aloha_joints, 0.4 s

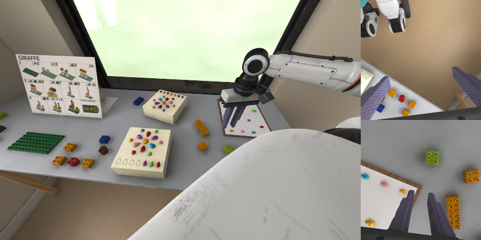R joints 79 101 -77 128 94 -91 56, 286 -428 79, 0 1 -100, 48 88 1, 28. L joints 132 61 -94 111 -58 113 -125, 344 290 299, 0 0 -100, 0 100 0, 128. Torso joints 237. Base. Head -37 46. Camera 134 -49 467, 55 -42 -72, -61 -80 0
[2.303, 1.071, -1.641, 1.930, -1.012, 1.967, -2.180, 1.00, 1.385, 1.766, -1.346, 2.235, 1.632, -1.580, 0.970, 0.22, 0.237, 0.000, 0.000, 0.000, -0.650, 0.801]

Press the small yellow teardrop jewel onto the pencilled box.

[2.302, 1.072, -1.642, 1.932, -1.014, 1.965, -2.180, 1.00, 1.372, 1.842, -1.463, 2.142, 1.573, -1.473, 1.052, 0.22, 0.238, 0.000, 0.000, 0.000, -0.649, 0.801]
